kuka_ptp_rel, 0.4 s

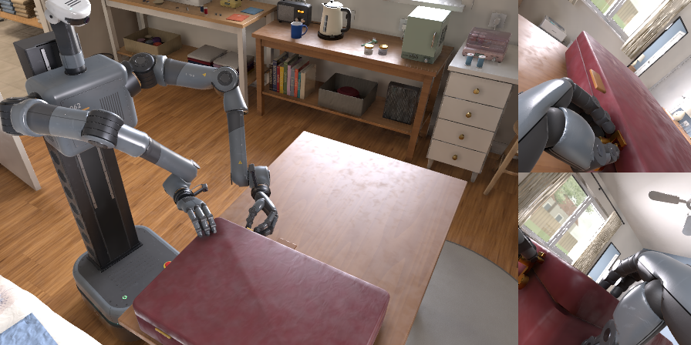R joints 103 0 -124 80 -145 98 -39, 596 26 94, 75 -25 -62, 59 -19 79, 66, tips 17 6 124, 27 88 125, 6 88 125, -16 89 121. L joints 73 55 -113 84 92 37 88, 690 134 95, 16 -97 -18, -98 -18 6, 15, tips 17 -32 124, 25 -61 124, 6 -65 126, -14 -62 121. Torso joints 606. Base. Camera 1357 -538 1054, -54 57 -62, 73 68 -2

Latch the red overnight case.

R: GRIP(61.6)
R: SET_index({index_x 1.0, index_y 0.5, index_z -0.1})
R: SET_middle({middle_x 0.0, middle_y -0.3, middle_z -1.3})
L: PTP_REL {A1 -0.05, A2 0.04, A3 0.03, A4 0.12, A5 0.08, A6 0.01, A7 -0.17}
L: GRIP(0.1)
L: SET_middle({middle_x 0.0, middle_y 5.2, middle_z -2.8})
